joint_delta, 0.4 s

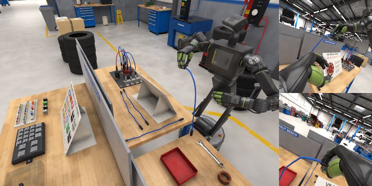R joints 103 3 -69 66 45 -74 66, 651 79 1291, 40 25 -88, 92 -4 40, 10, tips 14 34 124, 23 58 125, 6 59 125, -10 43 56, -22 42 51. L joints 42 56 -21 82 130 -67 -6, 510 260 1137, -18 -88 -44, -89 34 -31, 26, tips 15 -26 124, 24 -67 125, 6 -68 125, -10 -40 66, -21 -39 59. Torso joints 458. Base. Camera 1325 645 1708, -43 -68 -59, -84 54 0

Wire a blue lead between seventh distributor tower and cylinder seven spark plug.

R465591566618518509565490t502518493i499491497m500492496r500499500l500500500 L483481497466524514543501t500500500m500500501r500500501l501500499 B500500500
